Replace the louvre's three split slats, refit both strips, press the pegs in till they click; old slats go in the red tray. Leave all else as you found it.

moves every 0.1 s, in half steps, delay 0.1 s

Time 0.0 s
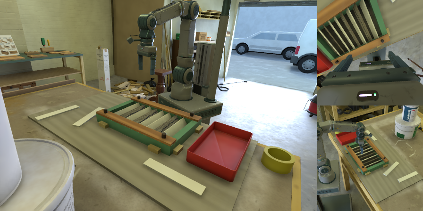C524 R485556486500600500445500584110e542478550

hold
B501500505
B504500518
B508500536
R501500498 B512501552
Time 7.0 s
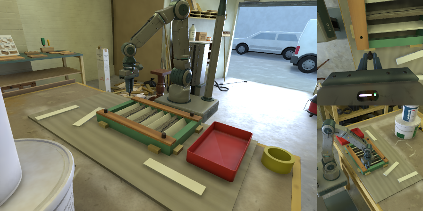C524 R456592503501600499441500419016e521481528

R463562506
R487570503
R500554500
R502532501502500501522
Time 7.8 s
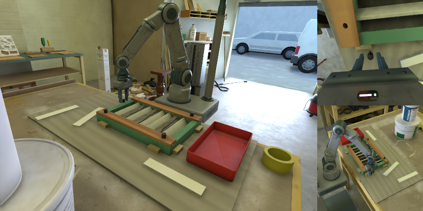C524 R452607504500600500441500419038e510485519

hold
hold
hold
R500482500
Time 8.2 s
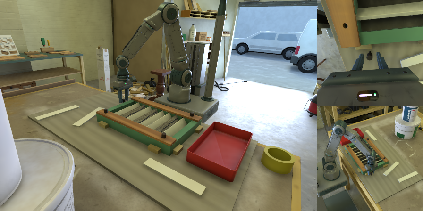C524 R451607504500600500441500419038e510485519

R501460498
R501436494497500501500
R496424485
R488442456
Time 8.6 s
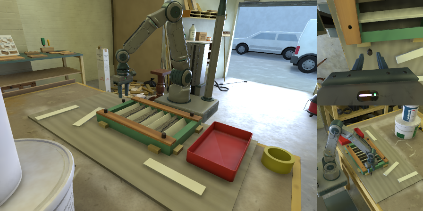C524 R451594503500600499441499419038e517482525

R480474423
R476496401
R477504394e472522435
R477504394
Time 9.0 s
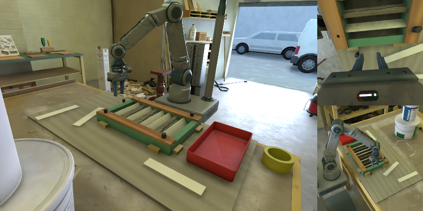C524 R447591484500600499441500419038e513485515

R475506394
R475506394
R475506398
R480512410
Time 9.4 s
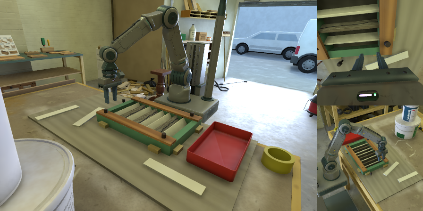C524 R441592461501600500441500419038e506492502

R485520432
R490528462
R496530487
R498518499
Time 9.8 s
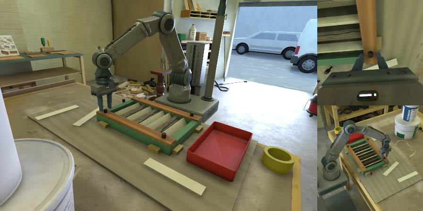C524 R439598451500600499441500419038e502498495

R501506503
hold
hold
R500500500500500500462
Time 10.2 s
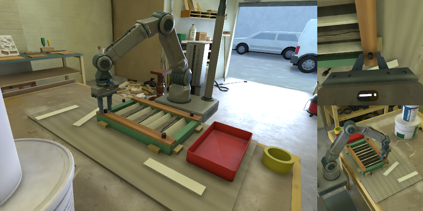C524 R439598451500600499441500419038e502498495

hold
hold
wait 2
R500494500
R500486500
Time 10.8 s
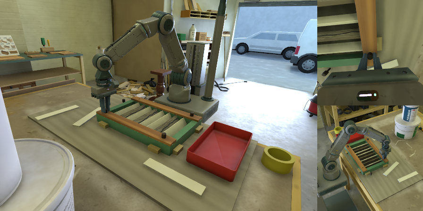C524 R439598451500600499441500419016e502498495

R500472500502498501500
R500462500
R499464502
R499474502
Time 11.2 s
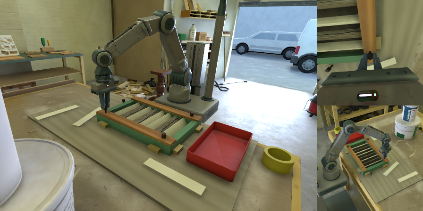C524 R439592451500600500442500419016e504496497

R500488500
hold
hold
hold
R492498489
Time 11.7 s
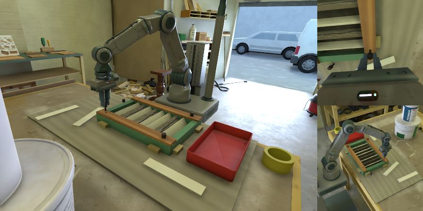C524 R439590451500600500442500419016e504496497

R480496472
R463498448e475536461
R453506434e464552451
R460530442e463554457
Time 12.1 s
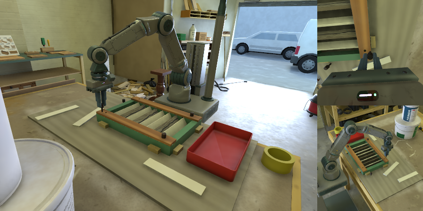C524 R434590443500600500442500419016e499503490

R473552464498500499500e470544467
R487562485
R496562496
R500548500
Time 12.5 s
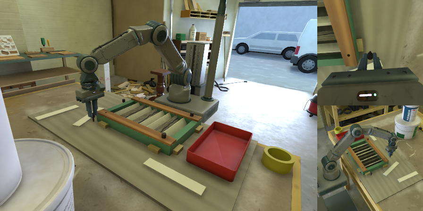C524 R429601436501600500442500419016e493511484

R502526501500500500522
R502510501
hold
hold
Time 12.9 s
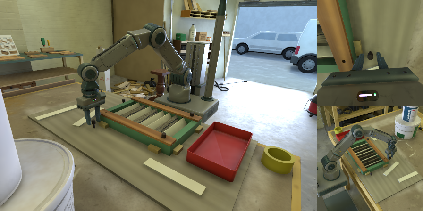C524 R429606436501600500442500419038e493512483

hold
hold
hold
R500482500
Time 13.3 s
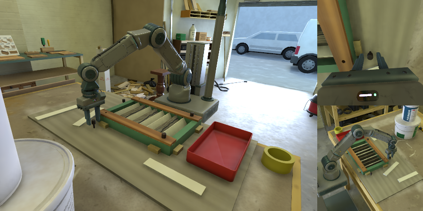C524 R429606436501600500442500419038e493512483

R502460501
R506432501
R517420502
R547440505
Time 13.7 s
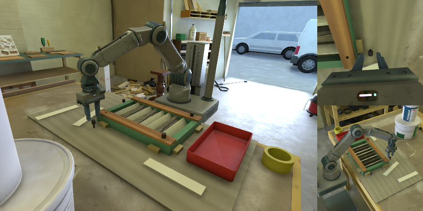C524 R430596436501600500442500419038e496507487

R578472510
R598492513
R606498515
R611502515500502500500
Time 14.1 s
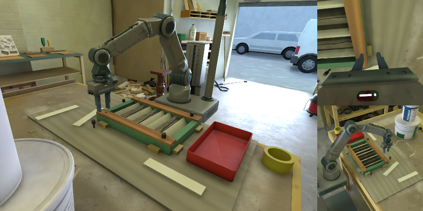C524 R447590439501600500442500419038e509496493

R611504515e566462533
R609504514500500500500
R609502514
R609502514
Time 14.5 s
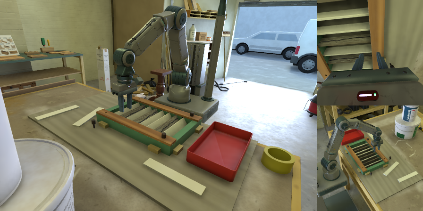C524 R471591442500600500441500419038e522488501

R609502514
R610502512
R610502512
R609504514
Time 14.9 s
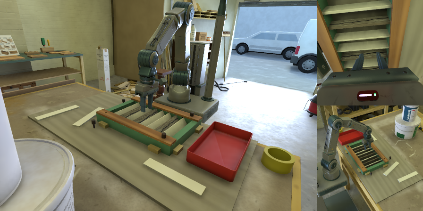C524 R495591445500600500441500419038e530484510

R609504514
R609502514
R609502514
R609504514
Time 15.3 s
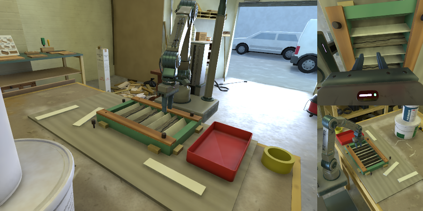C524 R519592448499600500441500419038e536481517

R609504514
R595510512
R573518510
R540528504
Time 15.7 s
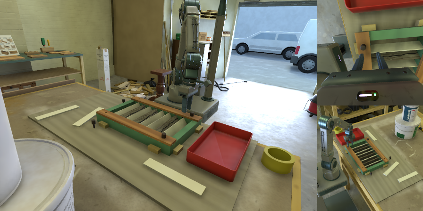C524 R540594451499600500441499419038e540481519

R514530503
R500520500
hold
R500500500
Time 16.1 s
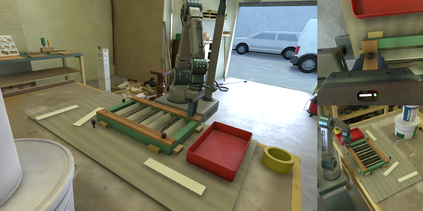C524 R544599452500600500441500419038e540481516

hold
R500500500500500500462
hold
hold
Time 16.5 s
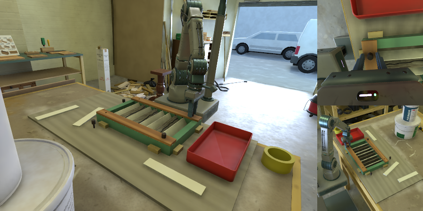C524 R544599452500600500441500419016e540481516

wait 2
R500494500
R500486500
R501472498
R501460498
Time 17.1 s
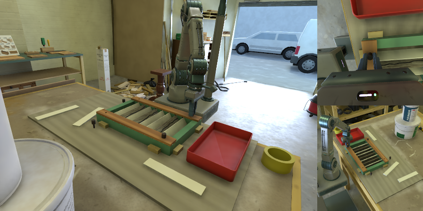C524 R544598452500600500441500419016e540481518

R500462500
R500474500
R498488499
hold
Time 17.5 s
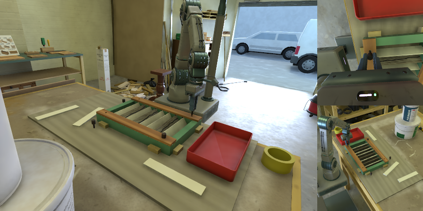C524 R544591452500600500441500419016e540480522

R500500500
hold
R501500498
R504498482
R511496461
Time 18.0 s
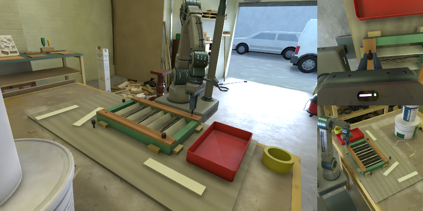C524 R544591451500600500441500419016e540480521

R519498431
R525502410
R523520413
R520540434e521530428
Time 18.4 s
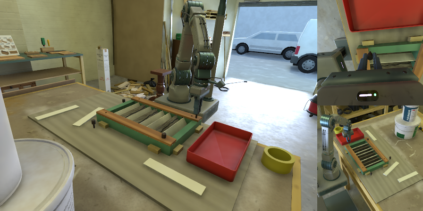C524 R548591435500600501441500419016e542485506

R510560462e518528442
R504570488e512522454
R497556501
R499530502500500500522
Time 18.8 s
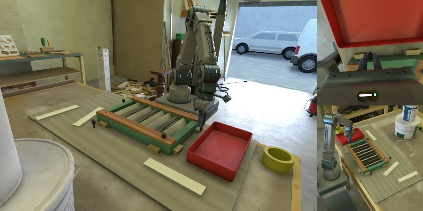C524 R550604429500600501441500419016e545490495

R500512500
R500504500
hold
hold
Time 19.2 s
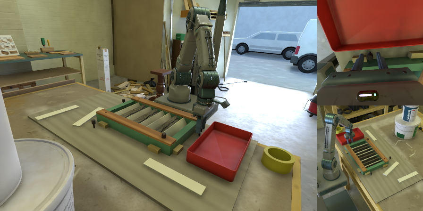C524 R550606428500600501441500419038e545491494

hold
hold
R499482502
R500464500
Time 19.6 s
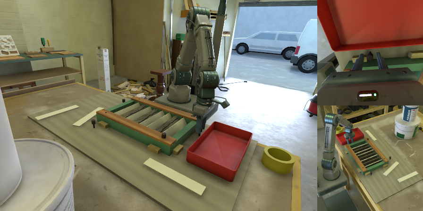C524 R550606429500600501441501419038e545490495

R496440498
R488428492
R466442479
R440470463
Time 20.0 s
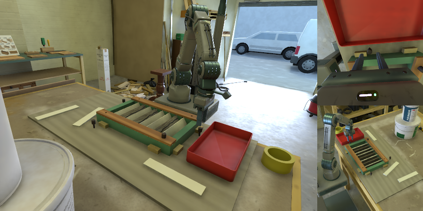C524 R548593427500600500442500419038e543487500

R424492451501500498500
R415502446
R413506446
R413506446
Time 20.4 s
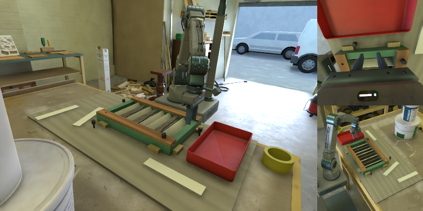C524 R532591417501600501441501419038e537492491

R413506446e474532454
R417506447
R430514456
R447522467
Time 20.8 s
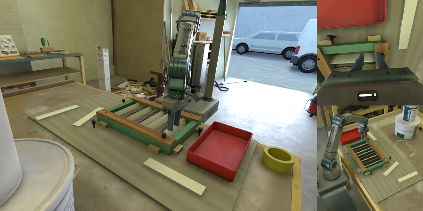C524 R514593405501600501441501419038e531499481

R473528482497500501500
R492528494
R500518500
hold
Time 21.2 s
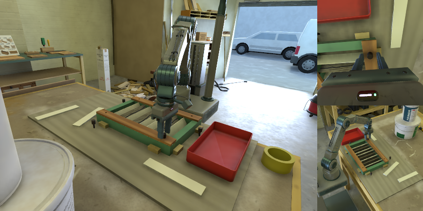C524 R508598402501600500441501419038e529502478

hold
hold
hold
R500500500500500500462
hold
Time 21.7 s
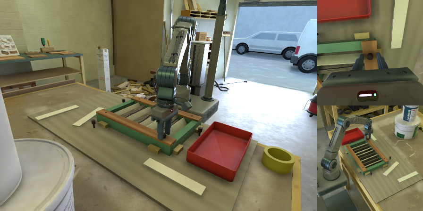C524 R508599402501600500441500419038e529502478

hold
hold
R499498502
R499492502
R499484502
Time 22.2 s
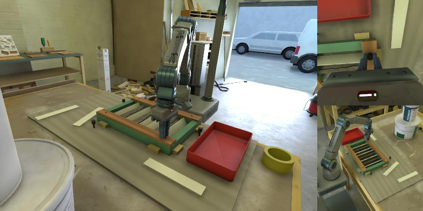C524 R508599402501600500441500419016e529502478

R499470502
R501460503
R501462503502500501500
R500476500
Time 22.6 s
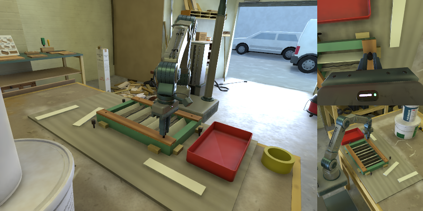C524 R508593402501600500441500419016e529500480

R500490500
R500496500
hold
hold
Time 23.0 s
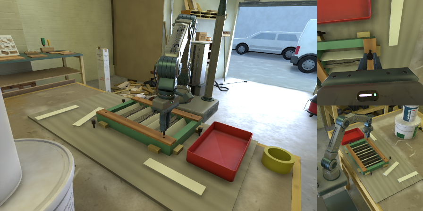C524 R508590402500600501441501419016e529500480

R484498492
R466496483
R439498470
R421506461
